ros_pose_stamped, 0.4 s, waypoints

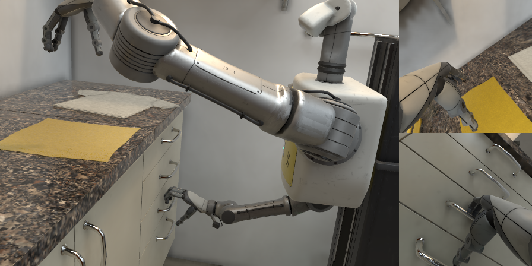R 486 -385 2, 83 -3 -56, 56 -3 83, 88, tips 8 -14 131, 25 89 115, 5 91 120, -14 85 115. L 683 33 637, 0 0 -100, -100 0 0, 104, tips 9 10 133, 25 -112 135, 6 -113 135, -11 -113 131. Base. Camera 273 1008 742, 8 -96 -28, -99 -11 8
right_pose: {position: {x: 0.4863, y: -0.3846, z: 0.0021}, orientation: {x: 0.638, y: 0.611, z: 0.325, w: 0.338}}
right_gripper: {position: 0.0880}
right_thumb: {thumb_x: 0.0082, thumb_y: -0.0143, thumb_z: 0.1315}
right_index: {index_x: 0.0246, index_y: 0.0889, index_z: 0.1149}
right_middle: {middle_x: 0.0050, middle_y: 0.0907, middle_z: 0.1199}
right_ring: {ring_x: -0.0138, ring_y: 0.0846, ring_z: 0.1146}
left_pose: {position: {x: 0.6830, y: 0.0326, z: 0.6367}, orientation: {x: 0.707, y: -0.707, z: -0.001, w: 0.000}}
left_gripper: {position: 0.1037}
left_thumb: {thumb_x: 0.0088, thumb_y: 0.0099, thumb_z: 0.1331}
left_index: {index_x: 0.0249, index_y: -0.1124, index_z: 0.1349}
left_middle: {middle_x: 0.0065, middle_y: -0.1126, middle_z: 0.1353}
left_ring: {ring_x: -0.0114, ring_y: -0.1133, ring_z: 0.1313}
base: {forward: 0.0000, left: 0.0000, turn_left: 0.000}

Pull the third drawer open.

right_pose: {position: {x: 0.4859, y: -0.3845, z: -0.0095}, orientation: {x: 0.639, y: 0.608, z: 0.325, w: 0.342}}
right_thumb: {thumb_x: 0.0083, thumb_y: -0.0144, thumb_z: 0.1314}
right_middle: {middle_x: 0.0049, middle_y: 0.0904, middle_z: 0.1196}
right_ring: {ring_x: -0.0138, ring_y: 0.0845, ring_z: 0.1145}
left_pose: {position: {x: 0.6832, y: 0.0333, z: 0.6367}, orientation: {x: 0.707, y: -0.707, z: -0.001, w: 0.000}}
base: {forward: 0.0000, left: -0.0001, turn_left: 0.000}
